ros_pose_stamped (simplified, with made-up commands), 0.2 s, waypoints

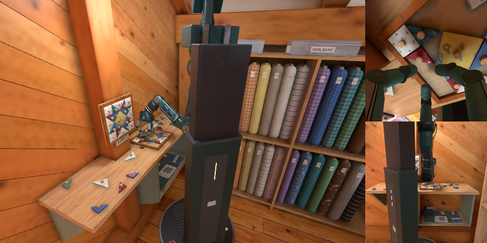R 297 281 71, -10 13 -99, -26 -96 -10, 34, tips 0 -25 152, 22 12 152, -22 13 153. Base. Camera -746 324 635, 87 -25 -42, -27 -96 1
pose: {position: {x: 0.2971, y: 0.2812, z: 0.0707}, orientation: {x: -0.988, y: 0.127, z: 0.061, w: 0.061}}
gripper: {position: 0.0338}
thumb: {thumb_x: 0.0000, thumb_y: -0.0254, thumb_z: 0.1522}
index: {index_x: 0.0215, index_y: 0.0124, index_z: 0.1520}
middle: {middle_x: -0.0220, middle_y: 0.0127, middle_z: 0.1527}
base: {forward: 0.0000, left: 0.0000, turn_left: 0.000}

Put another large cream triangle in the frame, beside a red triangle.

pose: {position: {x: 0.2613, y: 0.2567, z: 0.0760}, orientation: {x: -0.992, y: 0.093, z: 0.048, w: 0.065}}
gripper: {position: 0.0340}
thumb: {thumb_x: 0.0000, thumb_y: -0.0252, thumb_z: 0.1522}
index: {index_x: 0.0214, index_y: 0.0121, index_z: 0.1520}
middle: {middle_x: -0.0223, middle_y: 0.0127, middle_z: 0.1527}
